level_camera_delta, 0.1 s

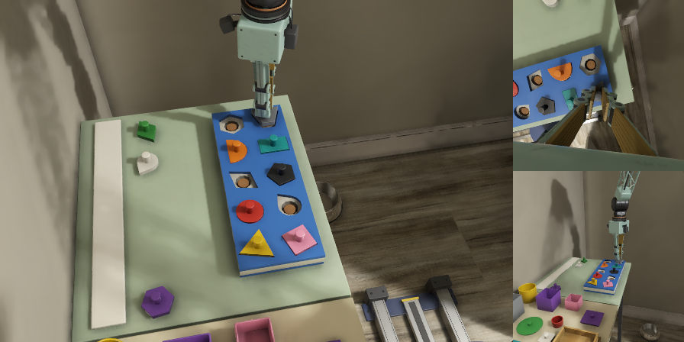R 15 782 803, 0 100 0, 22 0 97, 16. Camera 1644, 0 79 62, 100 0 0

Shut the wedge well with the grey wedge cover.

R500503500500500500495
